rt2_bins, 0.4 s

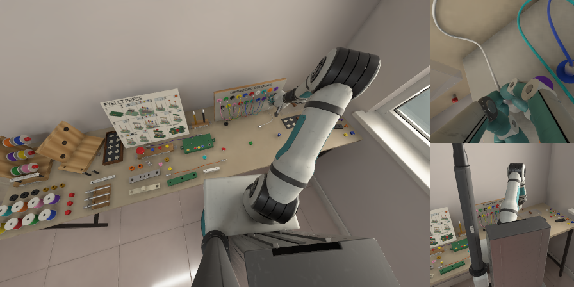R 677 -256 135, 61 11 -78, 77 15 62, 29, tips 0 28 100, 8 0 144, 12 16 146, -12 15 145, -7 -1 144. Base. Camera 8 180 837, 48 -4 -88, -8 -100 0

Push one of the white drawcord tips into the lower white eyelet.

0 132 129 129 128 128 128 213 128 128 128 128 128 128 128 128 128 128 128 128 128 128 128 128 128 128
